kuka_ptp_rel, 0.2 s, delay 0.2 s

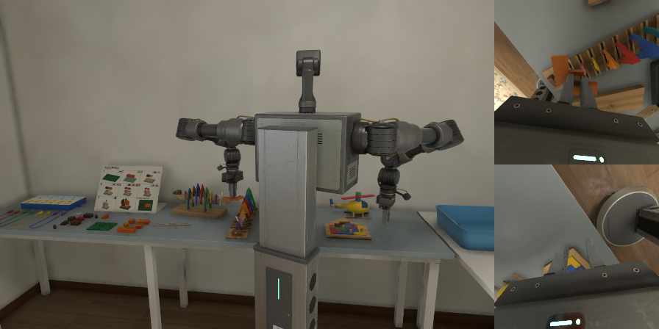R joints 90 32 -123 116 -60 -14 -98, 422 -235 869, 0 0 -100, -100 2 0, 33. L joints 77 94 -99 133 -74 -14 22, 248 502 929, 0 1 -100, 97 -26 0, 12. Torso joints 804. Base. Camera -1116 -506 1450, 81 54 -21, 55 -83 -2

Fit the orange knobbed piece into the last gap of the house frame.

R: PTP_REL {A1 -0.15, A2 -0.02, A3 -0.02, A4 -0.27, A5 0.10, A6 0.03, A7 -0.22}
L: PTP_REL {A1 8.40, A2 -12.08, A3 -7.06, A4 1.80, A5 -0.81, A6 1.24, A7 -1.64}
L: GRIP(0.0)
SET_torso({t1 1.1})
